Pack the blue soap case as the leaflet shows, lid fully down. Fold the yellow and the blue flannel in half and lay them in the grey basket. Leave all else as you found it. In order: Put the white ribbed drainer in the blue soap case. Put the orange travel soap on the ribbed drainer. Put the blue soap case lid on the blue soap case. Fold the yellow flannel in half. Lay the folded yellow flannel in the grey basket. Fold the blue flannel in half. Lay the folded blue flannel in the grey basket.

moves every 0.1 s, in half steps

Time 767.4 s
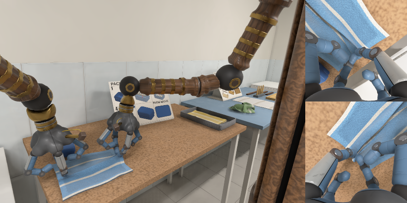C516 R470608426486598490438499578004t500489679i534500632m501512679r466500632e583527447 L427608392513598512562501421000t500509678i534500632m500493676r466500632e432476301

R504524501e493498508 L502528500
R505524503 L502526500e501514516
R505518503 L502522500
hold
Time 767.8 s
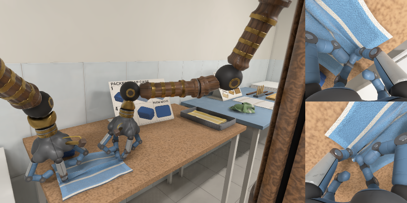C516 R470613427486598490438499578003t500489679i534500632m501512679r466500632e583527447 L426614392513599511562501421000t500509678i534500632m500494676r466500632e433479304

hold
L502504500
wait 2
Lt500507501m500492503
Lt500512503m500494501
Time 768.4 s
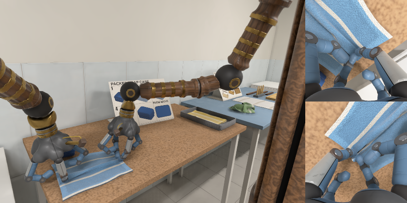C516 R470612427485598490438499578003t500489679i534500632m501512679r466500632e583527447 L426614392513599511562501421000t500510677i534500632m500493675r466500632e433479304

Lt500512502
Lt500512502m500493501
Lt500512502m500493501
Lt500512501m500493501
